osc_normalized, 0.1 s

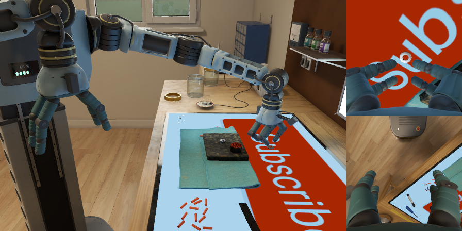R 403 -48 219, 0 0 -100, 0 100 0, 112, tips 19 -66 131, 19 66 131, -19 66 131, -19 -66 131. L 509 550 5, 0 0 -100, -14 -99 0, 26, tips 19 22 109, 19 -21 109, -19 -21 109, -19 21 109. Camera 877 -216 449, -68 62 -39, 68 73 -1

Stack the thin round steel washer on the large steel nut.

[0.000, 0.000, 0.000, 0.000, 0.000, 0.000, -1.00, 0.000, 0.000, 0.000, 0.000, 0.000, 0.000, 0.000, 0.000, 0.000, 0.000, 0.000, 0.000, 0.009, -0.002, -0.014, 0.008, -0.007, 0.000, 0.52, 0.000, 0.000, 0.000, 0.000, 0.000, 0.000, 0.000, 0.000, 0.000, 0.000, 0.000, 0.000]
